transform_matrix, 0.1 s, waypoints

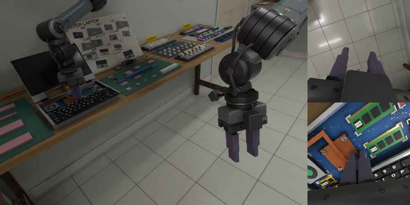R 587 -357 24, 0 -1 -100, -79 61 0, 8. L 646 333 69, 21 22 -95, 72 -69 0, 41. Base. Camera 1020 337 446, -69 -47 -55, -51 86 -8
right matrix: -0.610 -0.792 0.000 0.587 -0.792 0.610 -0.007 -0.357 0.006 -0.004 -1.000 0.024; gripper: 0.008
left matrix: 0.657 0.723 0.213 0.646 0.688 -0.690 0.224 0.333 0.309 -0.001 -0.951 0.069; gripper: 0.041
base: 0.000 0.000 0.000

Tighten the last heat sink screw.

right matrix: -0.999 -0.051 -0.003 0.588 -0.051 0.999 -0.002 -0.355 0.003 -0.002 -1.000 0.024; gripper: 0.000
left matrix: 0.667 0.714 0.212 0.646 0.679 -0.700 0.222 0.334 0.307 -0.004 -0.952 0.070
base: 0.000 0.000 0.001
